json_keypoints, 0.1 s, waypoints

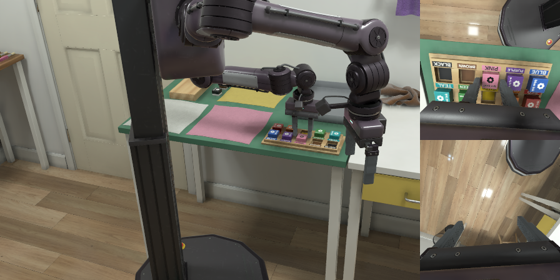R 386 -479 265, 0 0 -100, 0 100 0, 110. L 398 76 42, 0 0 -100, -88 47 0, 39. Base. Camera 32 -1375 862, 3 87 -49, 99 -7 -7
{"right": {"points": [386.1, -478.8, 384.9, 385.8, -543.6, 264.8, 385.9, -413.6, 265.0]}, "left": {"points": [397.7, 75.8, 162.4, 371.6, 89.9, 42.4, 424.0, 62.1, 42.3]}, "base": [0.0, 0.0, 0.000]}

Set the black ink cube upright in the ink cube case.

{"right": {"points": [386.1, -479.0, 384.7, 385.9, -543.9, 264.7, 386.0, -413.9, 264.8]}, "left": {"points": [396.3, 80.9, 176.5, 369.4, 94.4, 56.6, 422.0, 67.0, 56.4]}, "base": [-0.1, 0.4, 0.001]}
